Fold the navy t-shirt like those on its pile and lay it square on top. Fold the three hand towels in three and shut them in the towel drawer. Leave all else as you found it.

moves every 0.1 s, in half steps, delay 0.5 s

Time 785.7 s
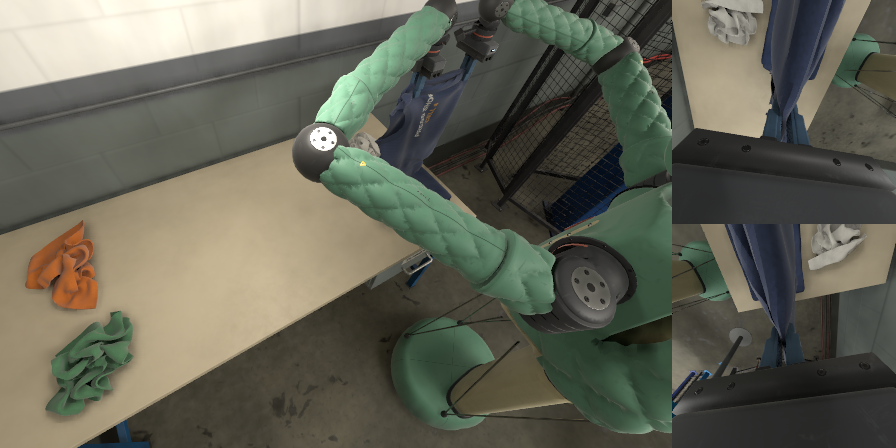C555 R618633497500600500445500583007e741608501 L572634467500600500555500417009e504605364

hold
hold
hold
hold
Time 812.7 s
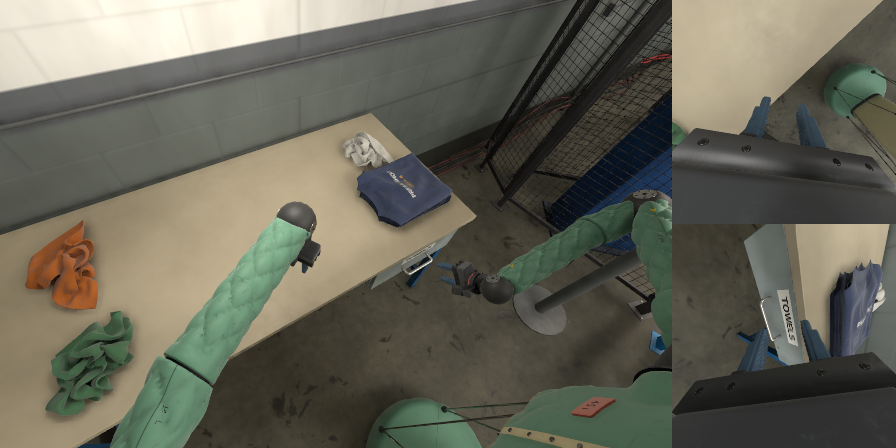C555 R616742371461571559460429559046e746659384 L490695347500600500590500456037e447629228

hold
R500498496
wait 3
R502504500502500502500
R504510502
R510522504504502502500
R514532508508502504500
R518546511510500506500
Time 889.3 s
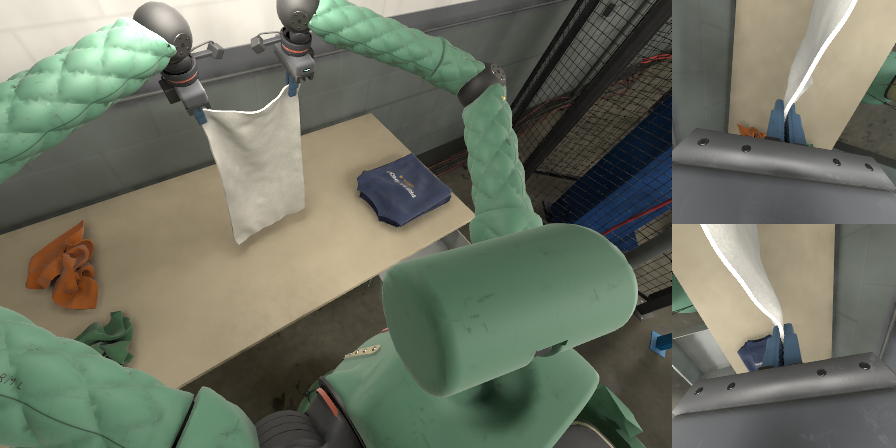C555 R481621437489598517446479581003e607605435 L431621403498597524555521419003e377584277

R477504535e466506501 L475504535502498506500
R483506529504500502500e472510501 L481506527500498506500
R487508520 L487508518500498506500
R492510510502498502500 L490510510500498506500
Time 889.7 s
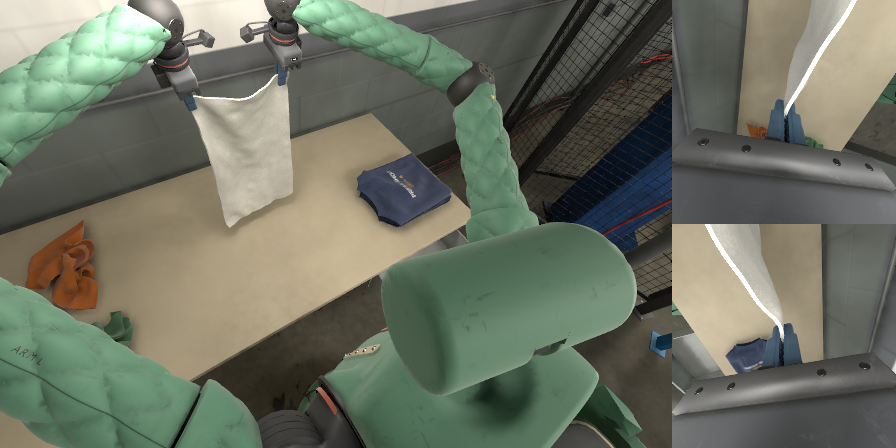C555 R472622452488597519446477581003e600606436 L421622418493597523554523419003e380584286

R496512502502498502500 L496512502500498506500
R502522494502500502500 L502524494
R506532486 L508534488
R509542482 L511542482
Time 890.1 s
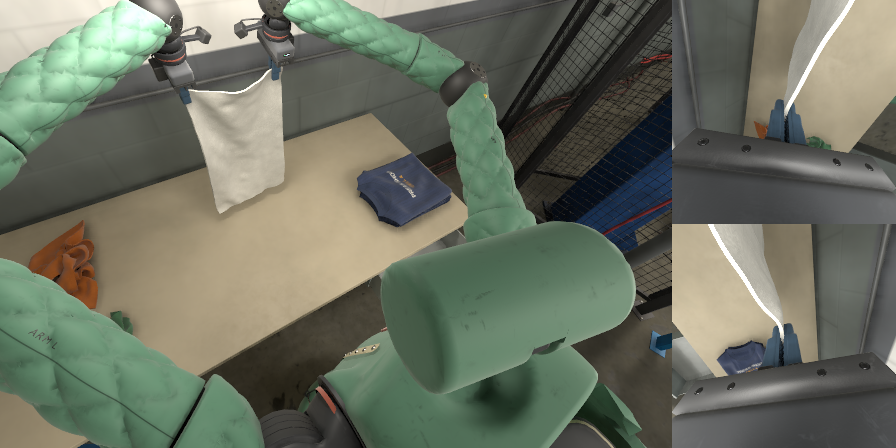C555 R467624460487597521446476581003e596606436 L416624425489597522554525420003e383584292

R513550478 L513548478e492526504
R515550475 L513550476e492524502
R517550473 L517552473e490528502
R519550471 L521550469e490530502
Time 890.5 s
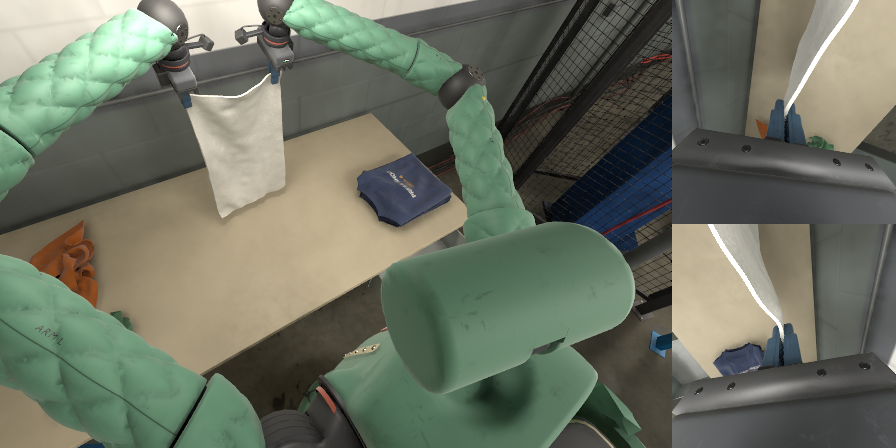C555 R467629460486597522446474580003e596608436 L415629426486597522554526420003e383585293

R523550465 L521550467e490530500
R525552459 L525550461e488530496
R527550457 L529550457e488528494
R530552453 L530552451e488528492
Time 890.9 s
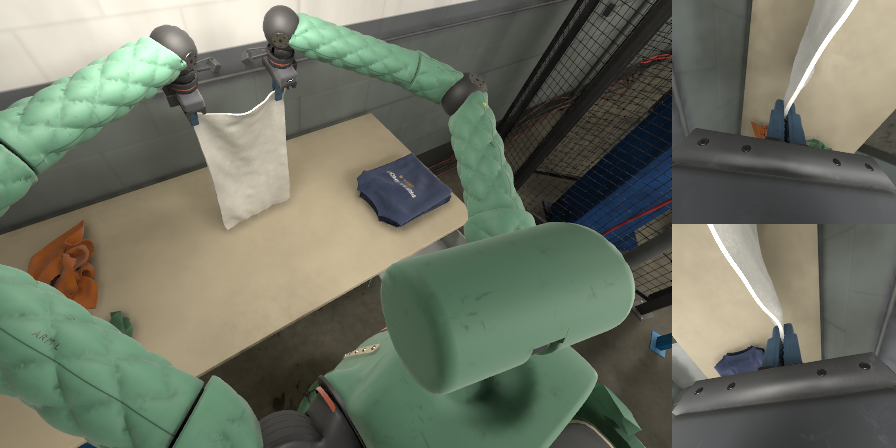C555 R469640456486597522446474580003e600614437 L418640422486596522554526420003e381589291

R534554449 L532554449e488530492
R536554447 L534554447e488532492
R534552447 L534552447e490528492
R536556445 L536554445e490528492
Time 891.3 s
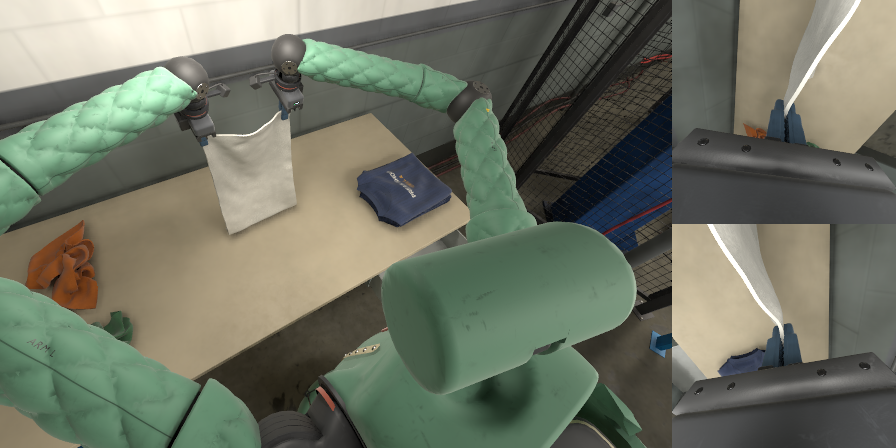C555 R474651449486597522446474580003e606619437 L423651415486596522554526420003e378593288

R536552443 L538554445e490528494
R536554443 L536554445e490528494
R534554445 L534554445e492528496
R532552449 L532552447
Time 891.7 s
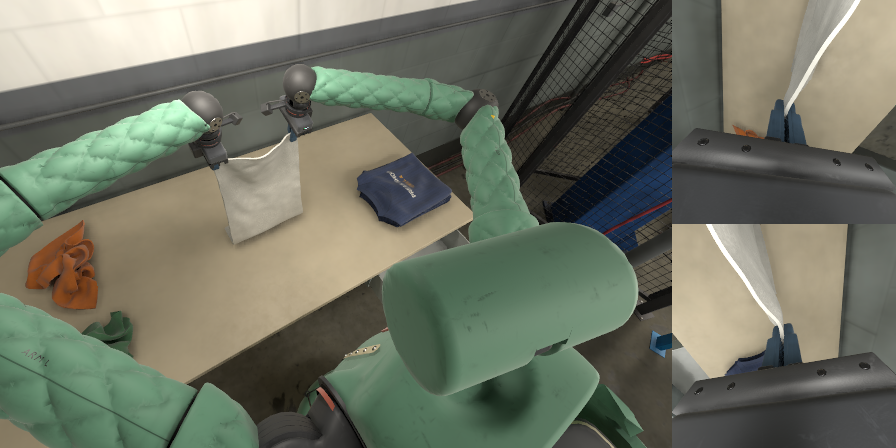C555 R481663439486597522446474580003e613624437 L430663404485596522554527420003e375597283

R532550451e518522497 L532552451
R530550453498498498500 L532552453498500498500e496530506
R530550453 L530550453
R530548453498500498500 L530548453498500498500
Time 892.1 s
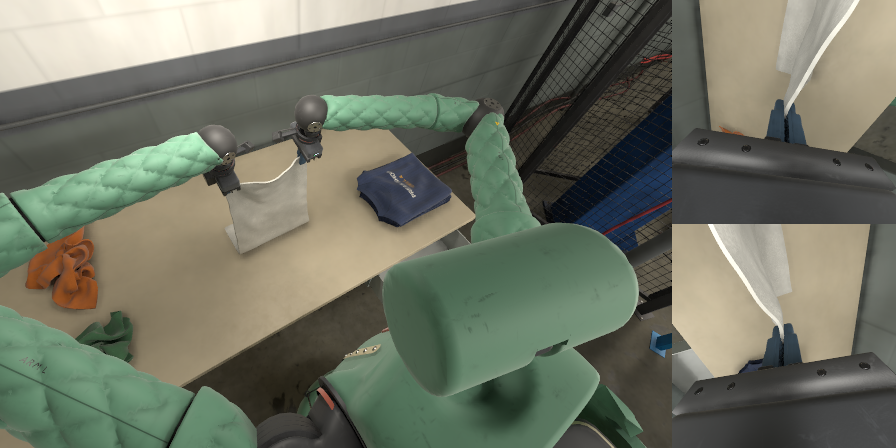C555 R489676427486597522446474580003e620630436 L437675393486596522554526420003e372601280

R530552453496500498500 L530552453496500498500
R530548453496500498500 L530548453496500498500
R530548453498500498500 L530548453498500498500e496530504
R530550453498500498500 L530550453498500498500e498530508
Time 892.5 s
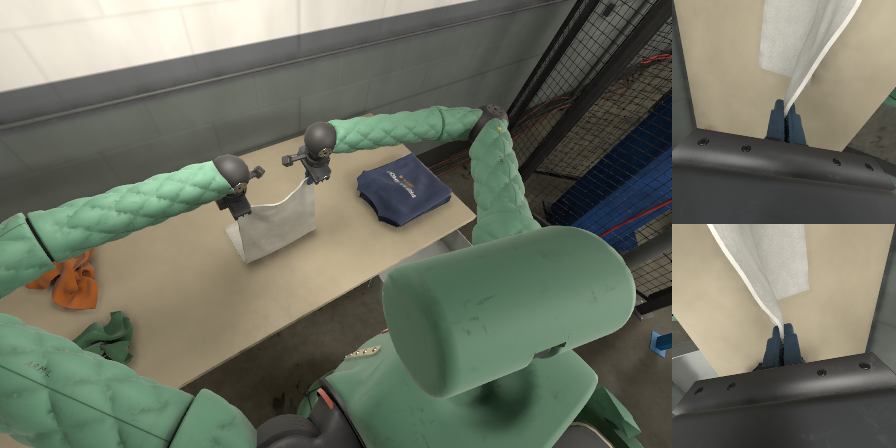C555 R496687417486597521446475580003e625634435 L444687383486597521554525420003e371607278

R528550453498498498500 L530550453498500498500e498532508
R528546453496498498500 L528550453498500498500e498534506
R529544457 L527544457498500498500e498534506
R525538461498500498500 L525538461498500498500e500530508
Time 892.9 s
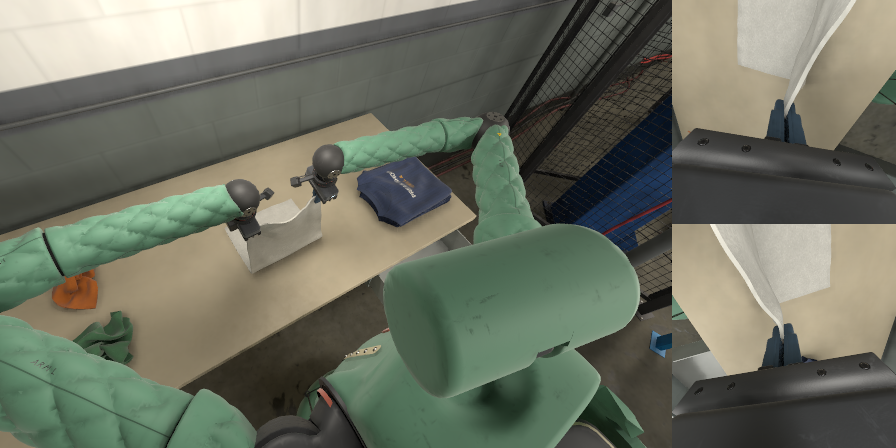C555 R502698408488597519446478581003e629640434 L451698373488597519554523419003e370612278

R523536463498500498500 L523536465498500498500
R519532467498500498500 L519532469498500498500
R515526473 L517526473
R513520480498500498500 L513520478
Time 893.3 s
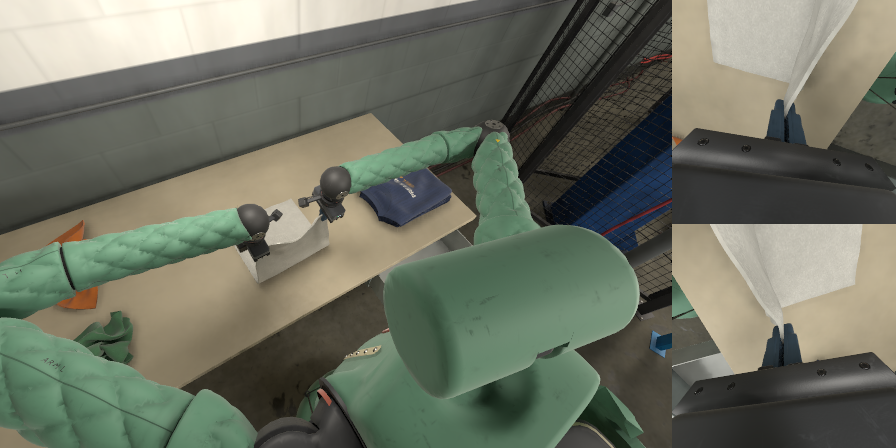C555 R508708399489598517445480581003e632646433 L456708365489598518555521419003e369618279

R509514484 L509514482
R506508488 L508508488498500498500
R504504490 L504504492
hold
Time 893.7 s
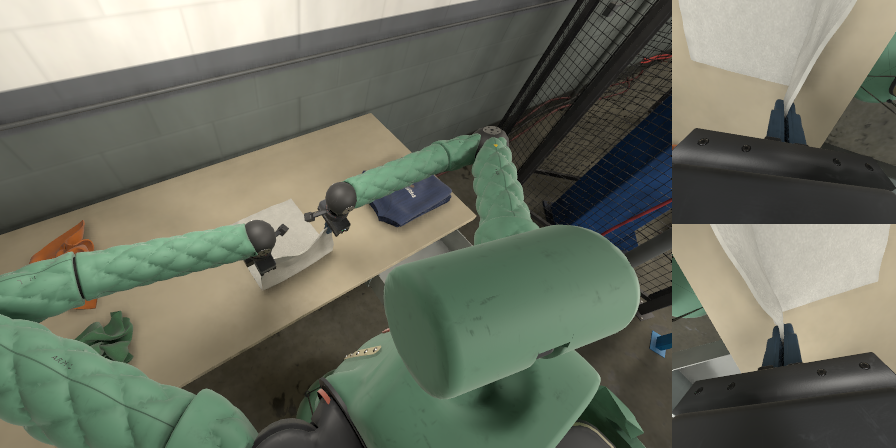C555 R513717391490598515445482582003e633650432 L461717357490598516555519418003e369623280

hold
hold
hold
L502498498
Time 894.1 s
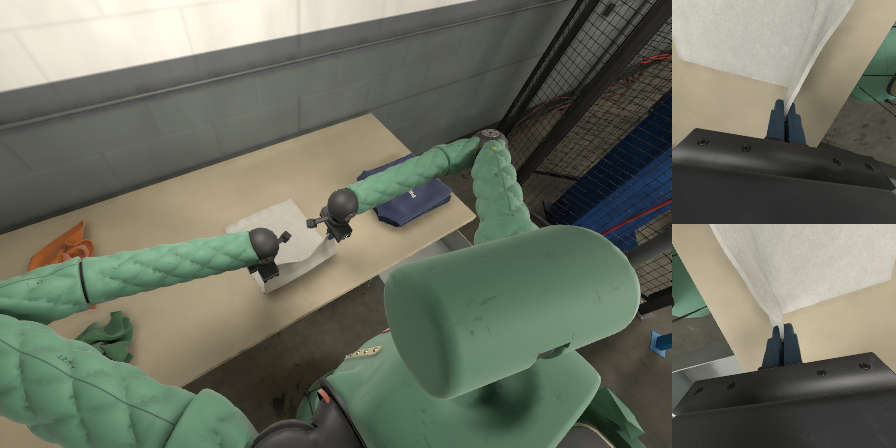C555 R515720389490598515445483582003e634653432 L463720354491598515555518418003e369626280

hold
L500498498
R500500498498498498500 L498500498498500500500
R498504500494498496500 L496504500494500496500
R496508502490500492500 L494508504490498492500
R494512504486500488500 L492512508486498490500
R492516508480500487500 L488518512480500487500e502510508
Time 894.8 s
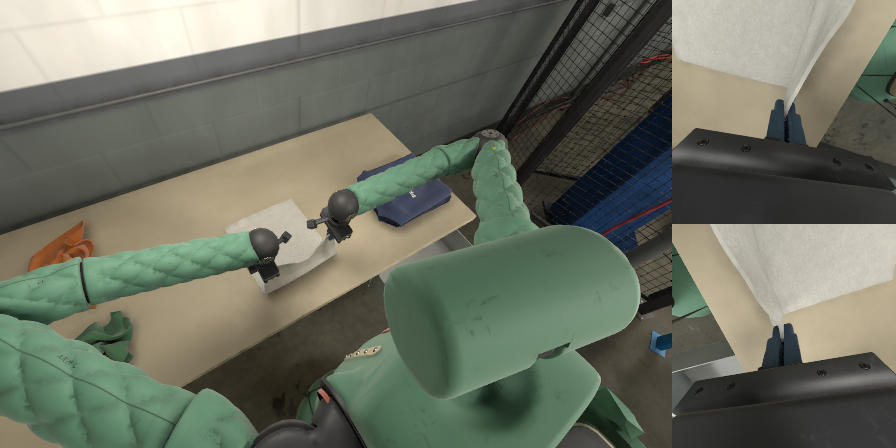C555 R515721388490598514445483582003e634653432 L464721354491598515555517418003e369627281

R490520510475500485500e474506505 L486524514475500483500e502512514
R490526512471500481500 L485526517471500481500
R488526512469500479500 L485526517469500481500
R488530512467500479500 L485532517469500479500
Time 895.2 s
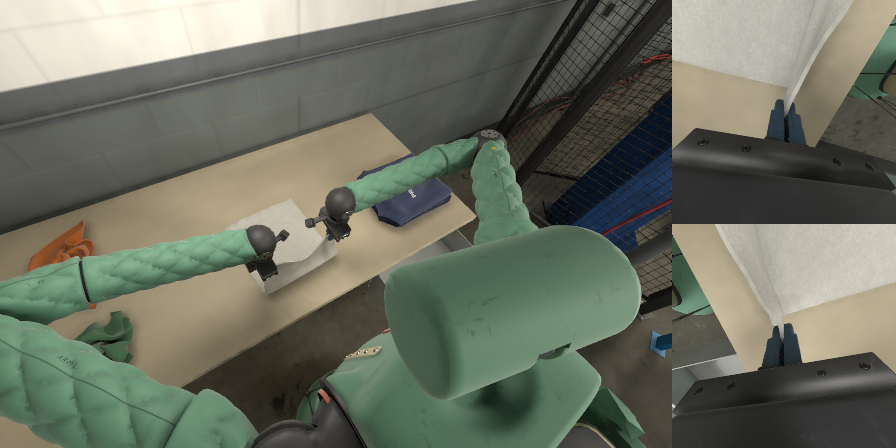C555 R514722389494599509445489583003e633653432 L463722355494599509556511418003e369627280

R488526514469500479500 L485528519469500479500
R488528514471500479500 L487528518469500479500
R488528514471500481500 L487528518471500479500
R489528516471500481500 L485528519473500481500e519544537
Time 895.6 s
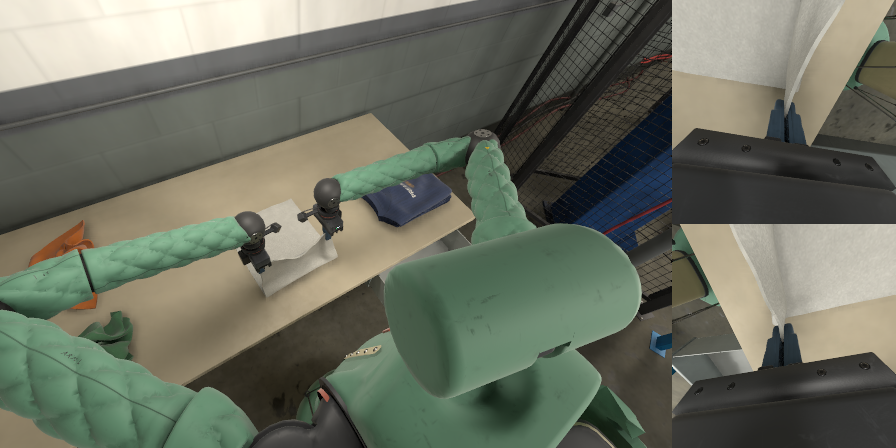C555 R512728392507599490445512582003e629654433 L459728359506599490556488418003e369629282

R489528516473500481500 L487528518473500483500e521538541
R487528518475500481500 L487528520473500483500
R485528521475500483500 L487530518473500483500
R485528519473498483500 L485528521473500483500
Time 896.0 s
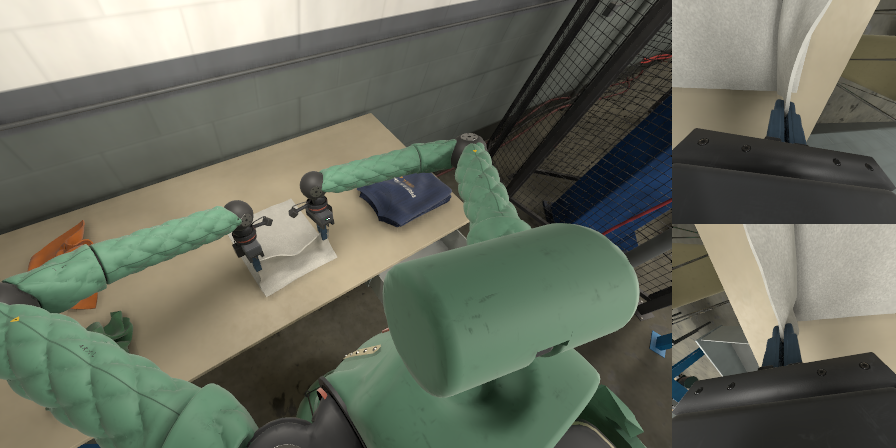C555 R510734396522592468448539576003e621659433 L456735363521592468552461424003e371637287

R487528518473500483500e436530496 L487528518473500483500
R487524518477500485500 L489524516477500485500
R489520516480500487500 L488520514480500487500
R492516510484500489500 L492516510484500489500
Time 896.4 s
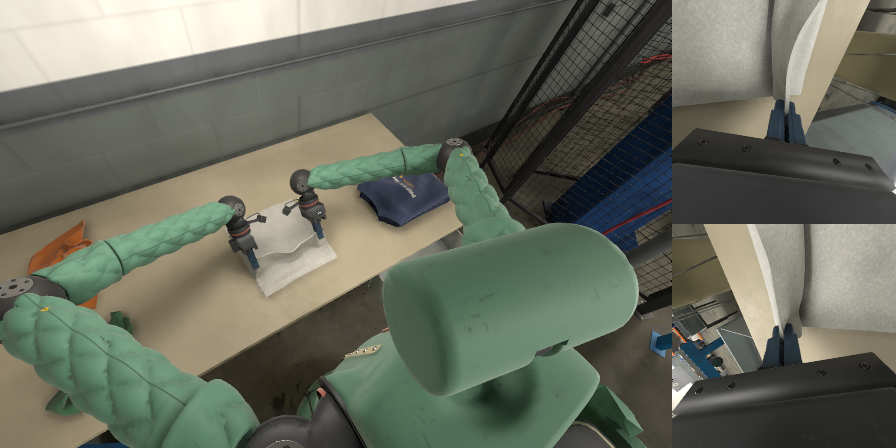C555 R507741400533580451455559567003e612665433 L453741368533581451545441433003e375645294

R494512506488500490500 L494512506488500492500
R496506506494500494500 L498508502492500494500e521518527
R498502502496498496500 L498502500e517512523
L498498500
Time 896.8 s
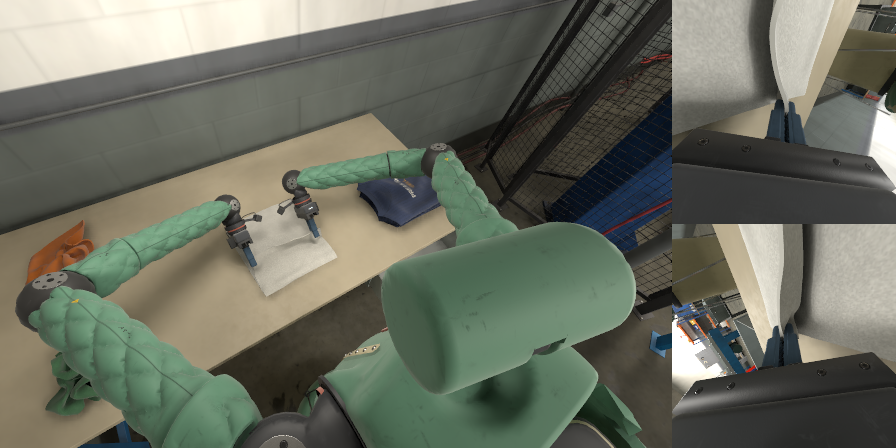C555 R504747405542566437463575554003e602670433 L450747372542566438537425445003e380654301

R500498498
hold
hold
hold
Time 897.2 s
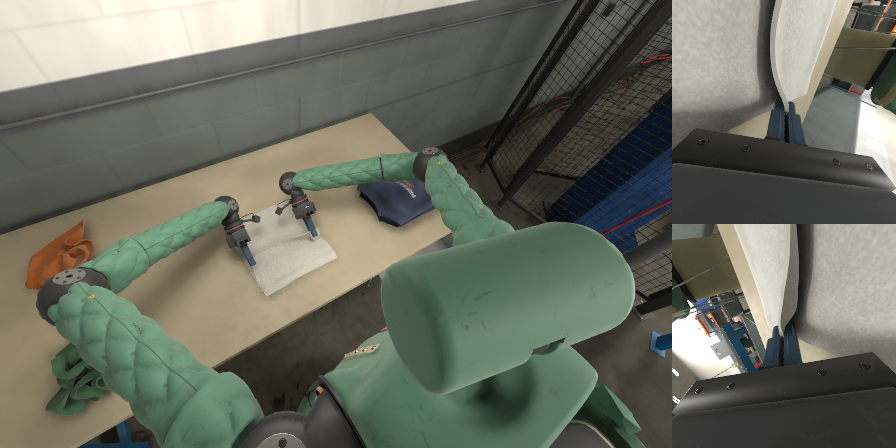C555 R502750407545558432467581548003e597674432 L449750374546558432532418452003e384659305

hold
hold
L500498500
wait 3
R500498498500500500519 L502496496498500500519
hold
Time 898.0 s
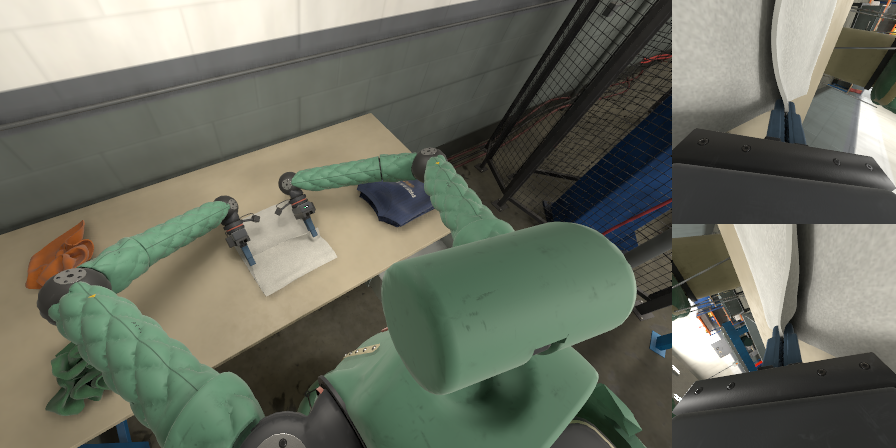C555 R502750407546557432467582547003e596674432 L449750374545558432533419452003e384659305

L500498498
hold
hold
hold
R498494500 L500494500502500500500
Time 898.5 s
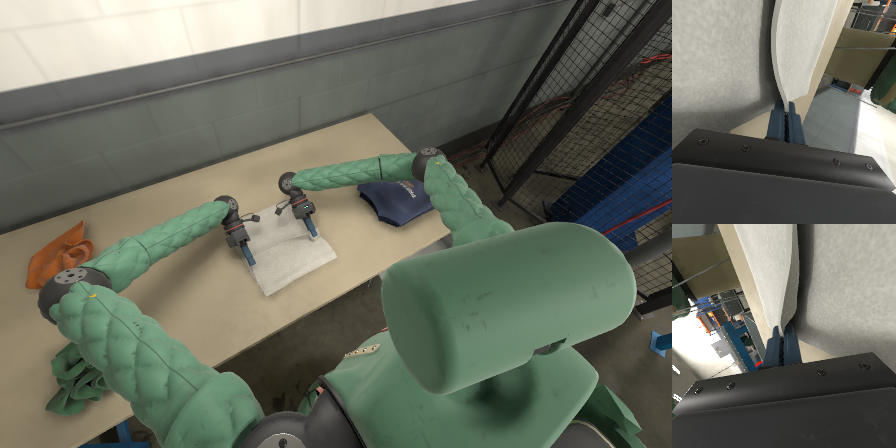C555 R502750407546557432467582547003e596674432 L449750374545558432533418452003e384659306

R496492502502502502500 L498492504
R492488508504502502500 L492490508504500502500
R490484514504500502500 L490488512504500502500
R485480523506500504500 L485482519506500504500
R481478527508500506503 L481480525508502506503
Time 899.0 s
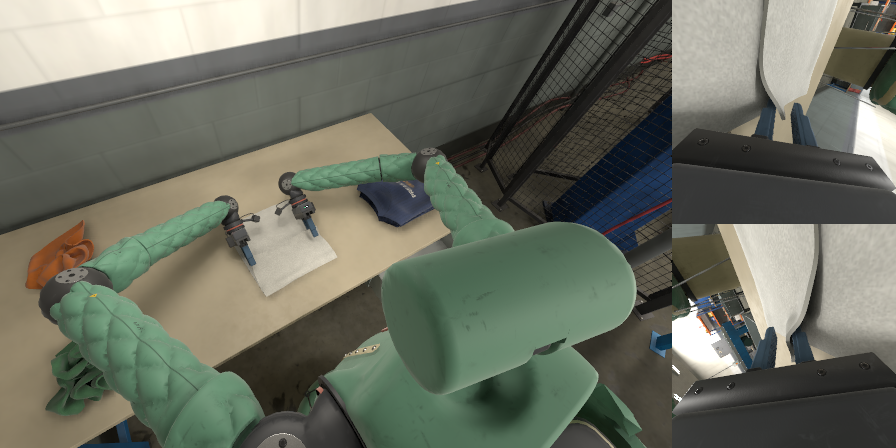C555 R502750407546557432467582547022e596674431 L449750374546557432533418453022e384659306

R475476533512500508500 L477478531512502508500e509484518
R471476539516500509506 L475476535516500509507e509480522
R469476543523502515500 L471474539522500513500e505474516
R468476545527500519505 L469476541527500517504e500468508
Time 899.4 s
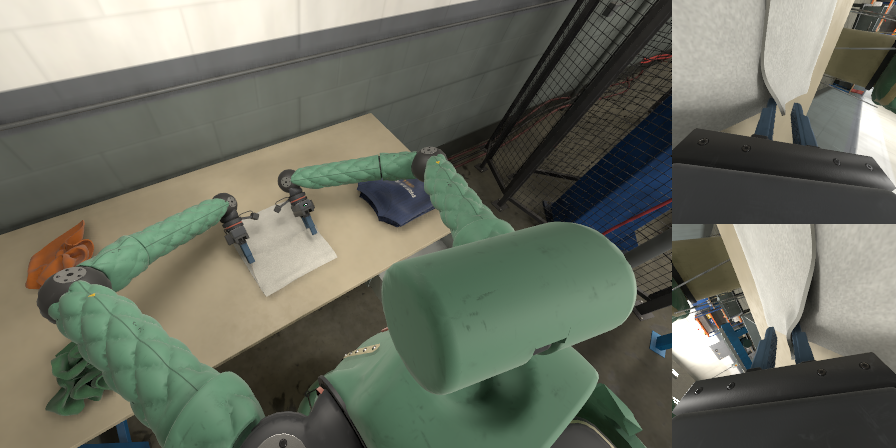C555 R501748409545559433467581549022e595673432 L447749377545559433533420451022e384658306

R466478547529500519500 L469476541529500521500
R464478547531500519504e482470507 L469478541531500521505
R466482545531500519500 L469482541531500519500
R468486545529500521503 L469486539529500519500
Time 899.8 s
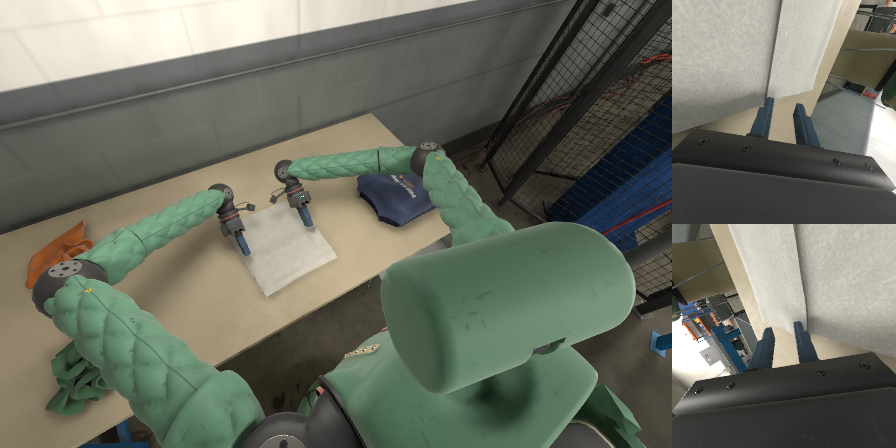C555 R496744416542567438463574556028e593669433 L442744383541567438537426444029e384653307

R469492543529500521500 L471488539529500519500
R471496541529500519500 L473494539529500519500
R471502539527500517500 L475504537527500517500e506492512
R473512537525500517500 L475512537525500517503
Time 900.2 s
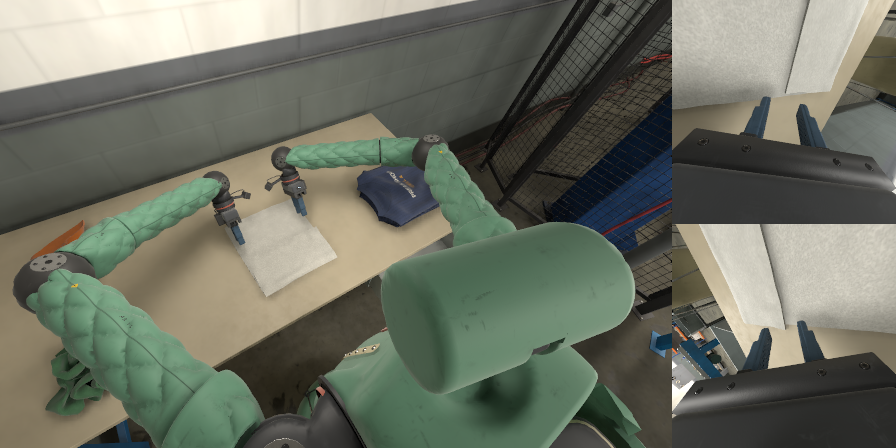C555 R488740427531583454454556569037e593662435 L436740393531583454546445431038e382644306

R477520535525500517500 L475520535525500517500
R479526529525500515500 L479526531525500515500
R485528521520500513500e488510498 L485530521522500513500
R490530512516500511500 L490530512516500511500
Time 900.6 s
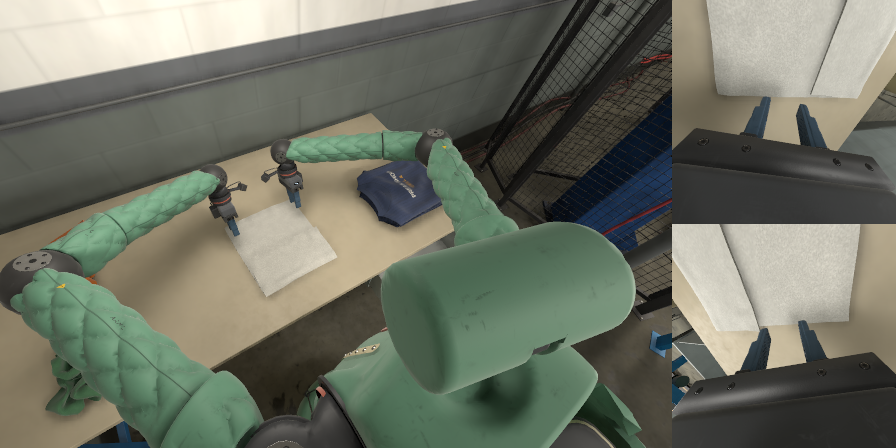C555 R481739437518594472448533578040e595658436 L430738402518594473552467421038e380640305

R494530508512500510500 L494530506510500508500
R498532502 L496530504506500504500e513522518
R500528500504500502500 L498528500504500502500
R498522498 L500522500504500502500
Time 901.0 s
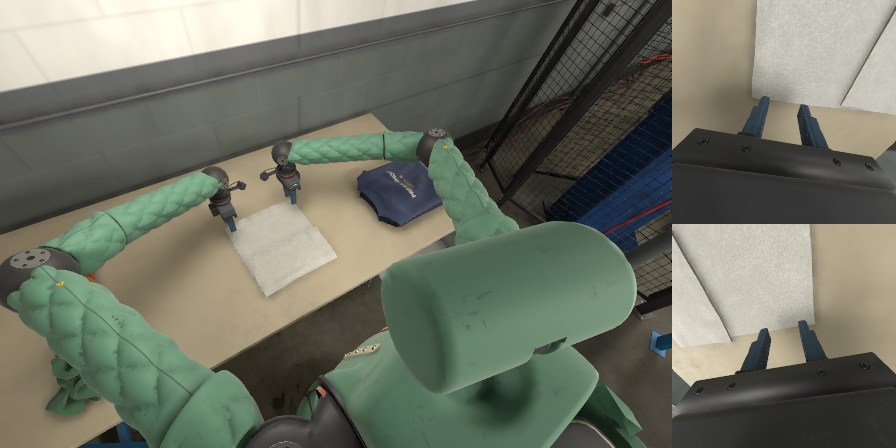C555 R476743444507599490445512583040e596659436 L424743410507599490555488417041e380638305

R500516498502500502500 L500516498
R500508498 L500508498
hold
hold
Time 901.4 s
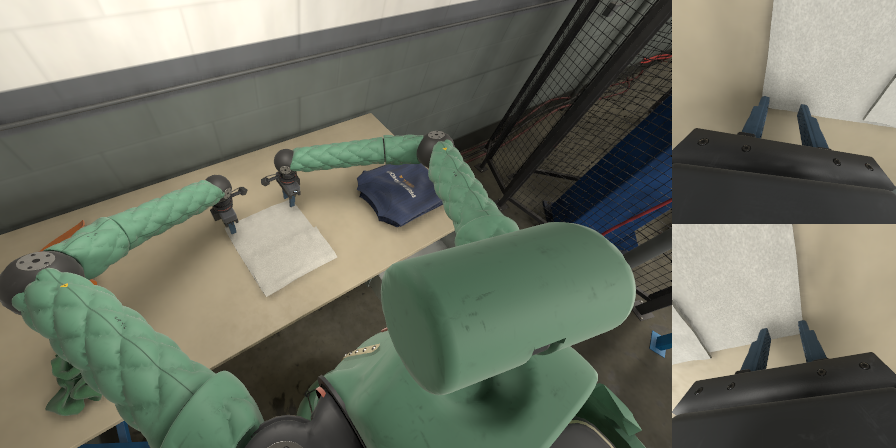C555 R475749447501600498444502583040e596661435 L423749412501600498555497417041e381641305

hold
R500498498 L500500498
R500500498 L500502498
R500502498 L500504498
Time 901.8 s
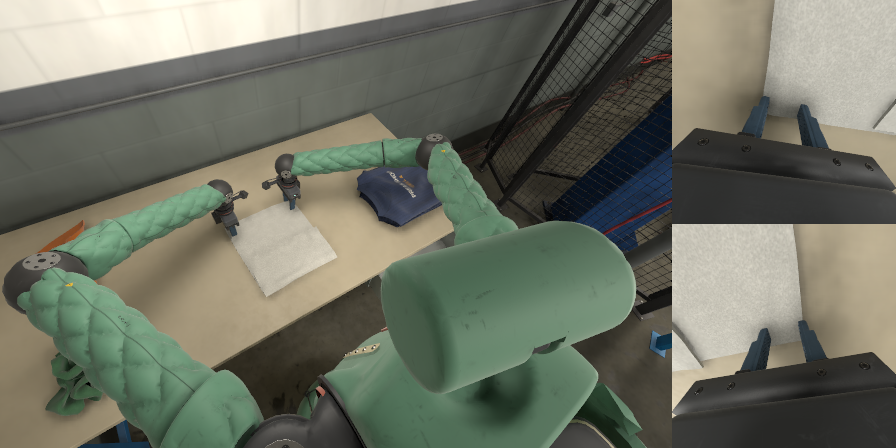C555 R474754447500600500444500583040e596663435 L423754412500600500555500417041e381643305

R500504498 L500502498
R502504498 L502502496
R502502498 L500502496500500502497
R500504498 L500504498
L500504498
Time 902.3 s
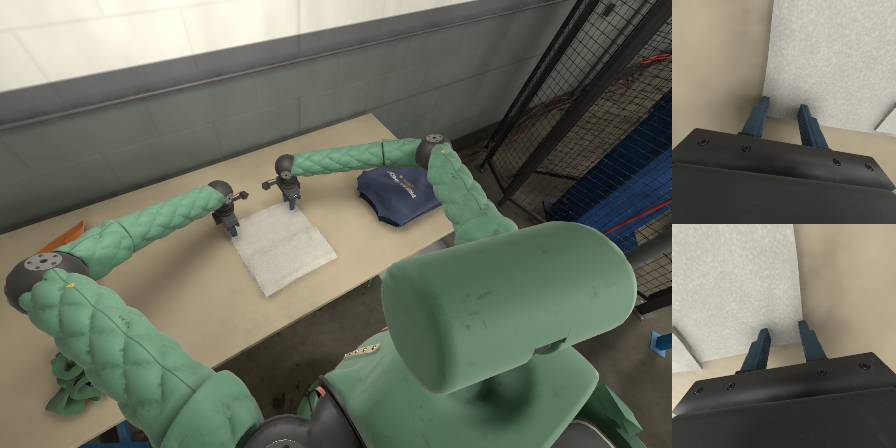C555 R474755447500600500444500583040e596663435 L423755412500600500555500417041e381643306

L500504498
hold
hold
hold
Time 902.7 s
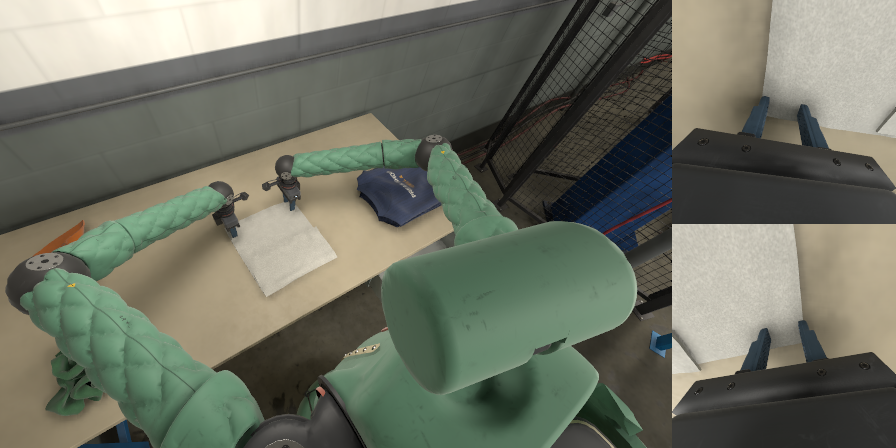C555 R474756447500600500444500583040e596664434 L423756412500600500555500417041e381644306

R502504496502500500492 L502504496500498500495
R504502494 L502502494
R504502492500500500490 L504502492502500500490
R504504492500500500494 L504502492
R506502492500500500490 L504502492500500500492
R506502492 L506502490
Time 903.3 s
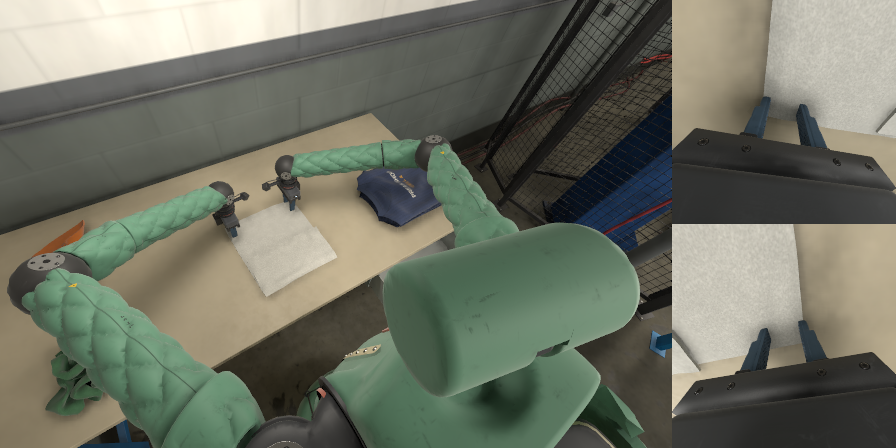C555 R474756447500600499444500583040e595664434 L423756412500600500555500417038e382644306

R506504492500500500493 L506502490500500500493
R506504490 L506504490
R506502490500500500493 L504504492500500500493
R506504490500500500493 L506502492500500500493
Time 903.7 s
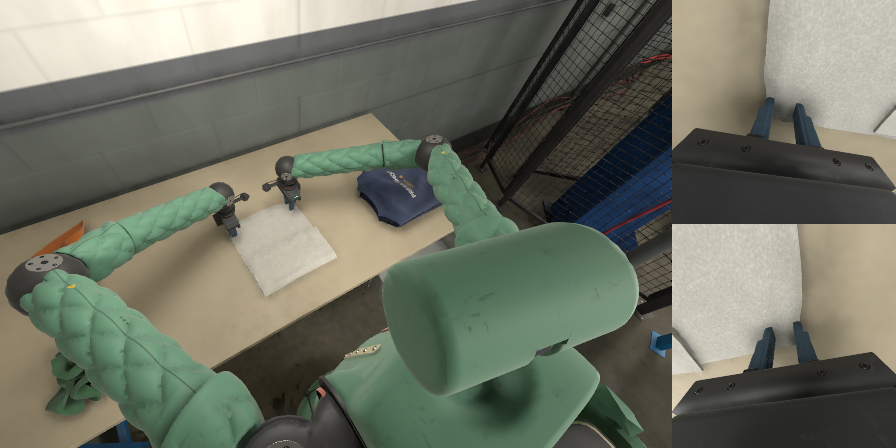C555 R475756446500600500444500583027e596664434 L423756412500600501556501417028e381644305

R506504494 L504502492
L502504494
hold
hold
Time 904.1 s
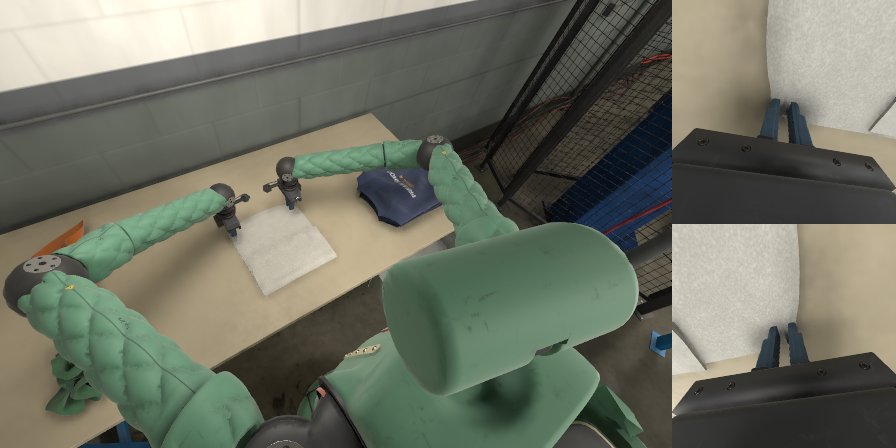C555 R476756445500600500444500583013e597664434 L424756410500600501556501417013e381644305

hold
hold
R504500496 L502500494
R504496494 L504496494
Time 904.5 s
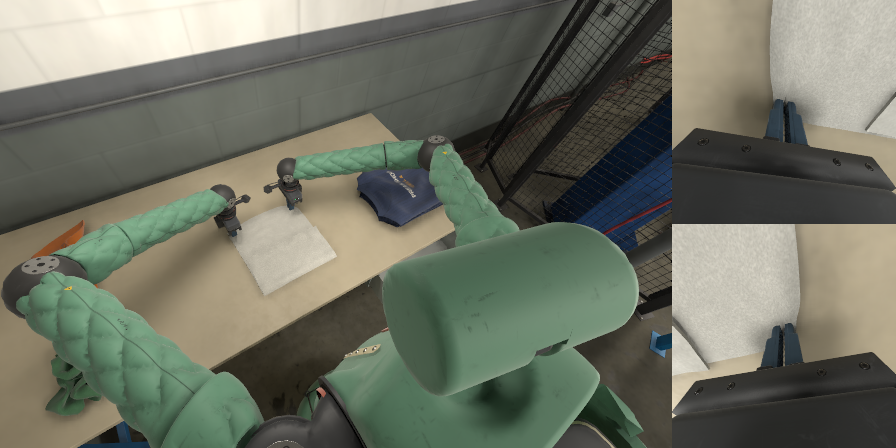C555 R476756444499600500444500583005e598664434 L424756409500600501556501417005e380644304

R506486492502500500500 L504486492
R508476490504500502500 L506476490502502502500
R512466486504500502500 L510466486504500504500
R513458484504500502500 L511460482504500504500
R517454477506500504500 L515454477504500504500
R519452473506500504500 L519450473506500504500e494478490
R523452469508500506500 L521452469508500506500e492474486
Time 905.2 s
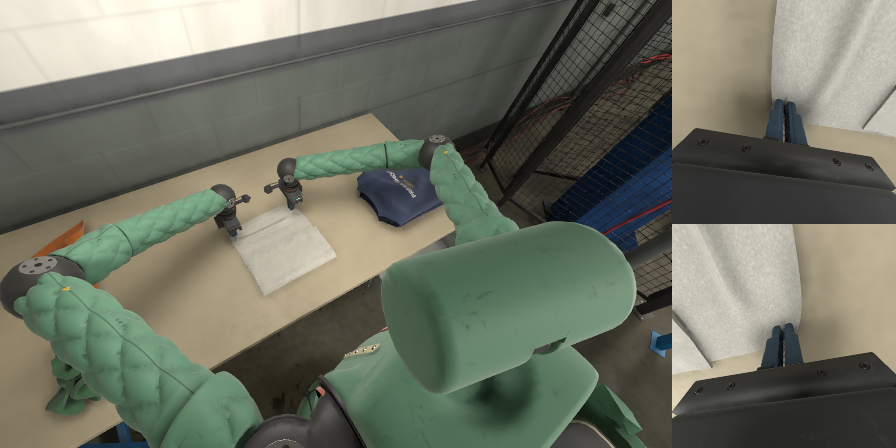C555 R477755443499600501444499583005e599663434 L425755409500600501556501417005e380643304

R525454467512500508500 L523454465512500508500e491478484
R529456459516500509500 L529456461514500510500e487480478
R529454457518500511500 L529454457518500511500e487478474
R534462451518500511500 L532460451518500513500e489486476
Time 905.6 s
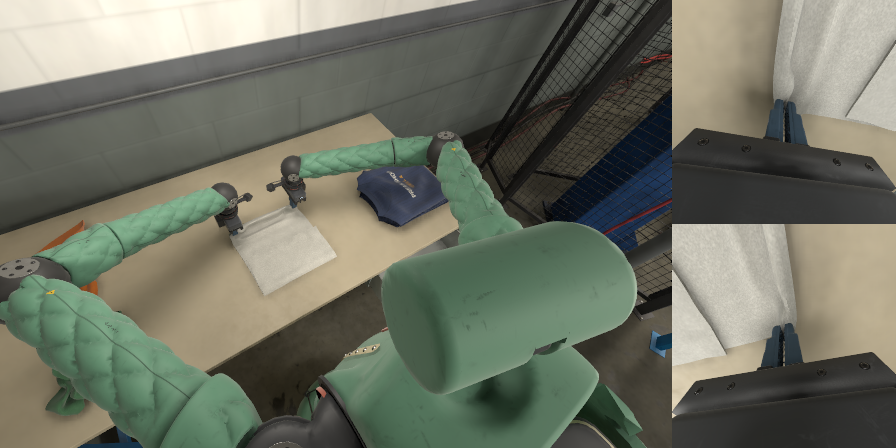C555 R480746440496600505444494583005e604660435 L428746405497600504555505417005e378638300

R534464451518500513500e538492497 L534466449518500513500e489488482
R534482451520500513500 L532482451520500513500
R530488453523500515500 L532490453523500515500
R532506451523500515500 L532506451523500517500
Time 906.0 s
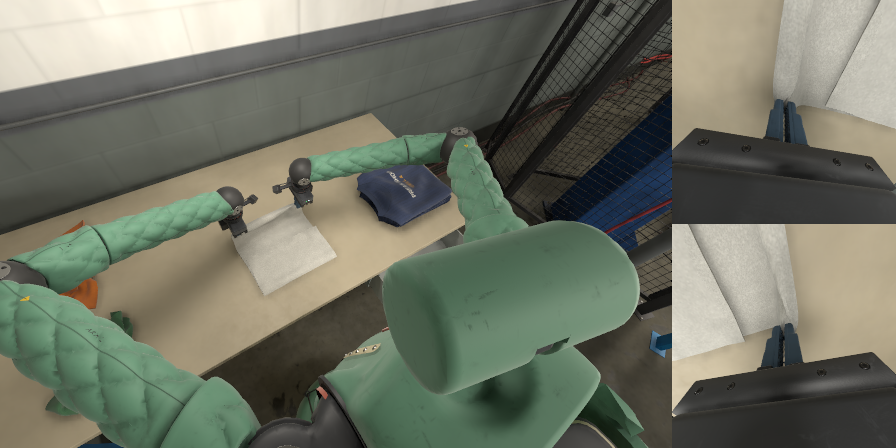C555 R484738434491599513445484582005e613655435 L432738399492599512555515418004e374631294

R532512451525500515500 L532510453525500517500
R532514453527500515500 L530514455525500517500
R532518453527500517500 L530518453525500517500e504544506
R530522455525500517500 L532522455525500515500e504548508
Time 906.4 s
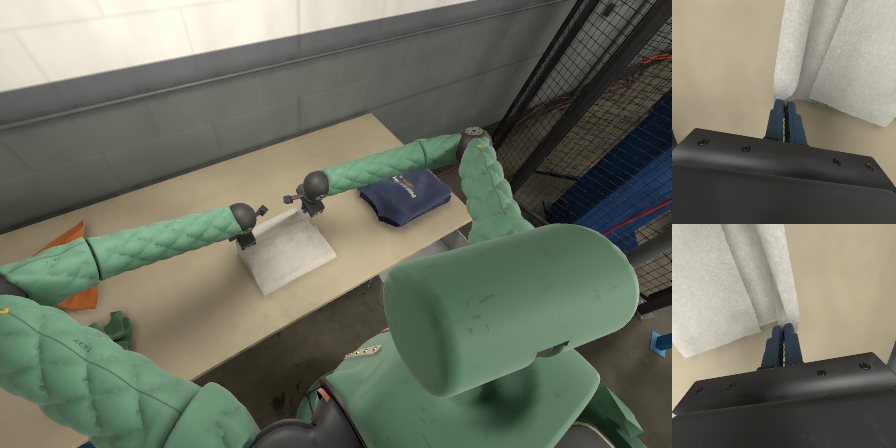C555 R492731422480594529448465578004e623653434 L440731387481594529552535422004e372628288

R530524455523500517500 L533526457525500515500e508554514
R529532457523500515500 L527532459523500515500
R527534461522500513500 L525534461523500515500
R523538465520500511500e504542486 L523538463518500513500
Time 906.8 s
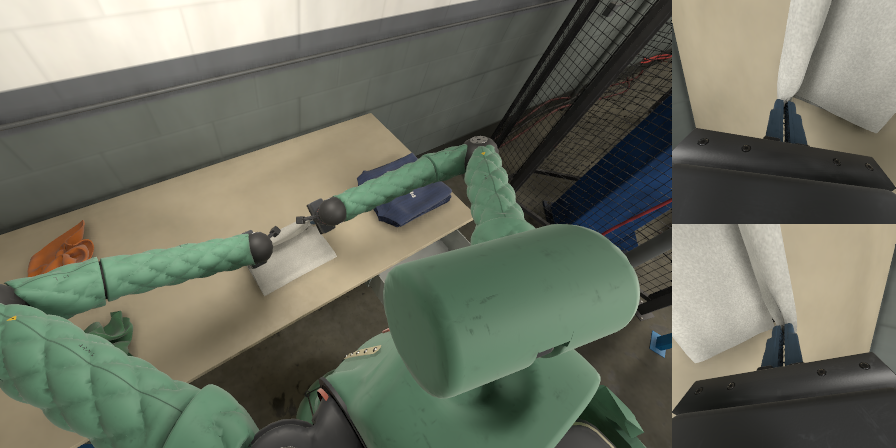C555 R499734412470584546453445569004e630659431 L447733378470584545546554430004e371634286

R521536469516500511500e502536486 L521536469516500511500
R515528475514500510500 L515530475514500510500
R513524480512500508500 L511526480510500508500e510554496
R508514486 L508516488508500506500e505552484
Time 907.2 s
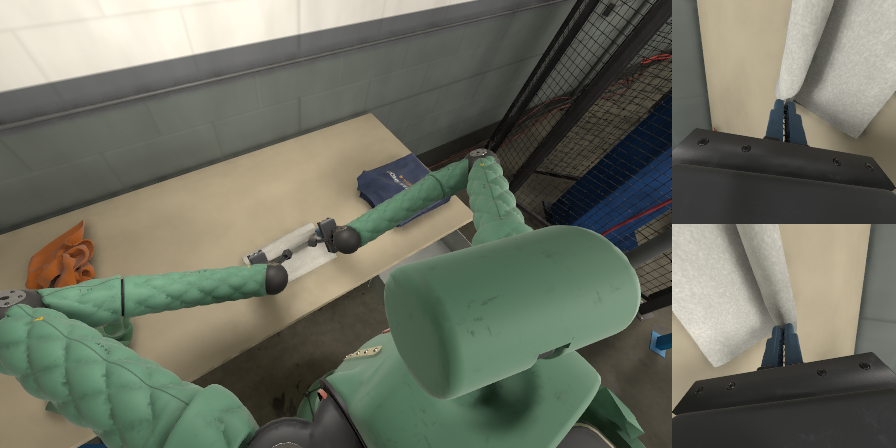C555 R505739404461573557460431560004e635669428 L453739370462573557540569439004e372645288

R506508490504500502500 L504508492e503538482
R502502496 L502502494502500502500e502518490
hold
hold
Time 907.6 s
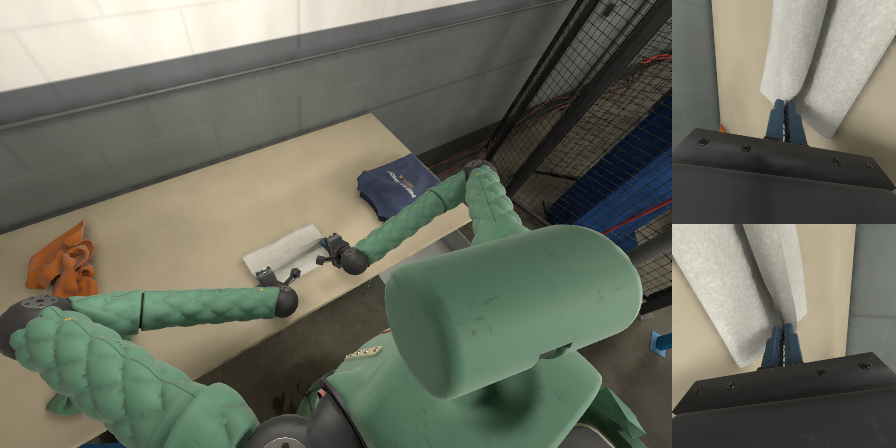C555 R510747398455560566466420550004e636677424 L457747363456561566533579449004e375657290

hold
hold
hold
hold
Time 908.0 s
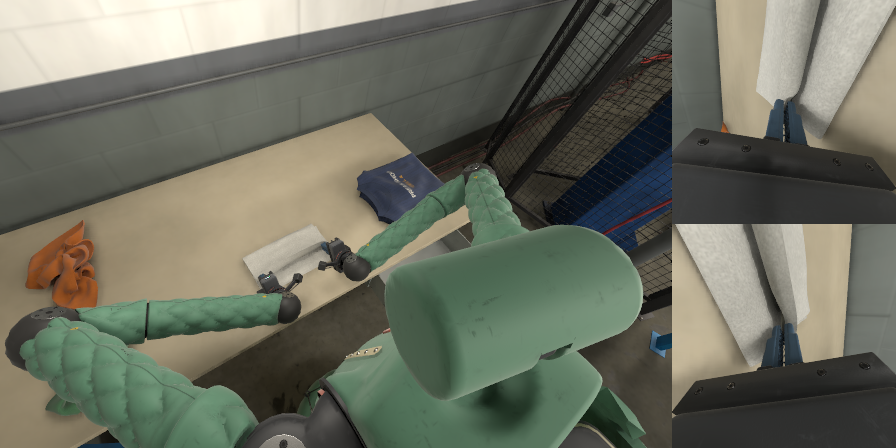C555 R511749396455558568468418548004e637680423 L458749362455558568532581451004e376665287

hold
R502496496502500502500 L500498498504498502500
R506496494506500504500 L502498498506498504500
R512496490508502506500 L504498498508500504500
R514496488508502506500 L506496498510500504500
R512496488508500506500 L506496496508500506500
R508496490508500504500 L504496498506500506500
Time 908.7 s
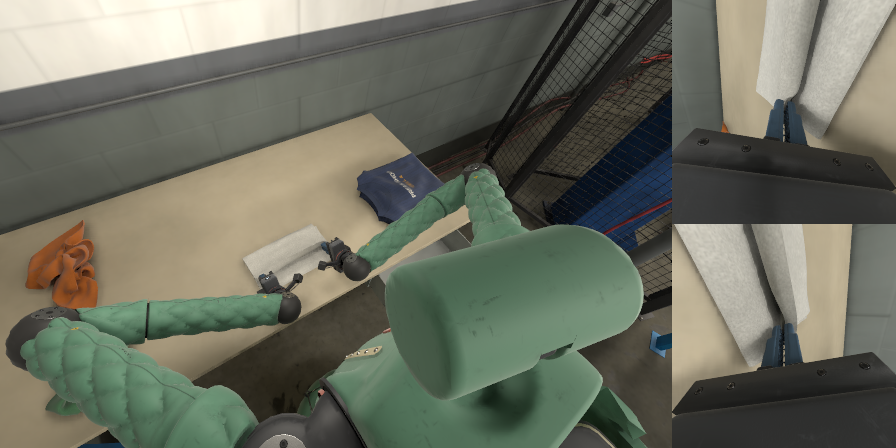C555 R511749397454558568468418548004e637680423 L458749362454558568532582452004e376665287

R506498494504500502500 L502498498
hold
hold
hold
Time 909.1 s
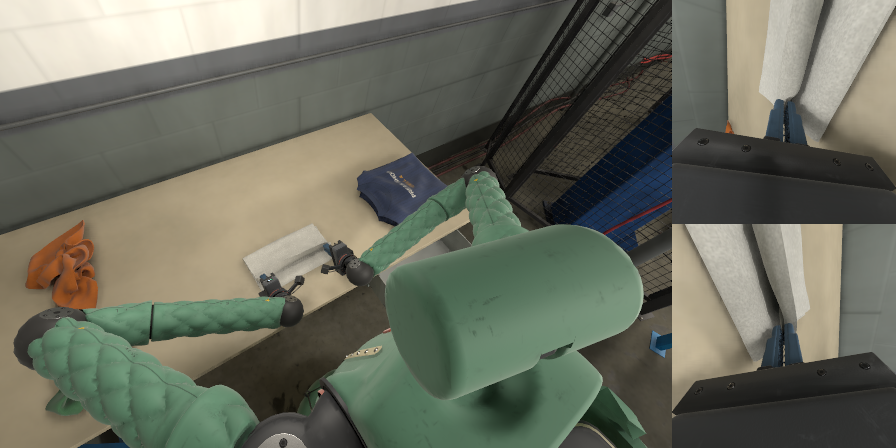C555 R513749395453552571471415544004e638682422 L459749362453552571530585457004e377668288

hold
hold
R500498498500500500516 L500498498500500500516
hold
